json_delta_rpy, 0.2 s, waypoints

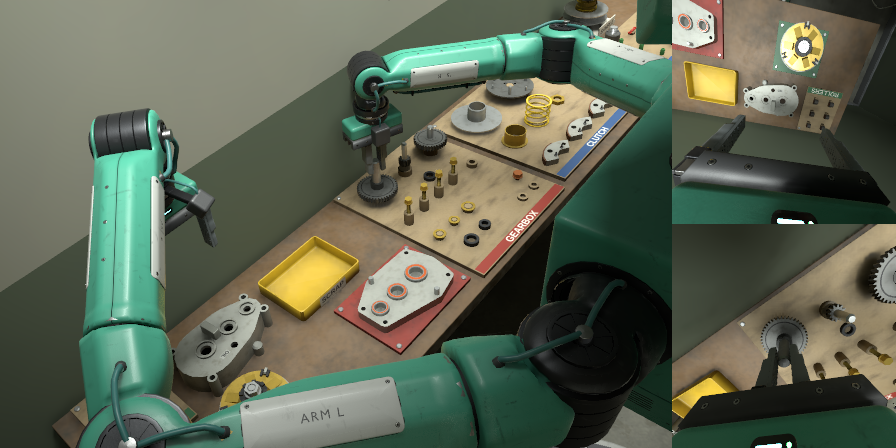R 661 -162 81, 0 0 -100, -39 -92 0, 17. L 597 347 263, 1 -1 -100, 0 100 -1, 110. Base. Camera -32 628 880, 54 -51 -67, -75 -66 -10

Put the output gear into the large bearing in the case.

{"right": {"position": {"x": -0.1, "y": 0.1, "z": -0.6}, "rotation": {"roll": 0.1, "pitch": 0.0, "yaw": 0.0}, "grip": 0.07}, "left": {"position": {"x": 0.1, "y": 0.3, "z": -0.2}}, "base": {"forward": 0.1, "left": 0.1, "turn_left": 0.0}}
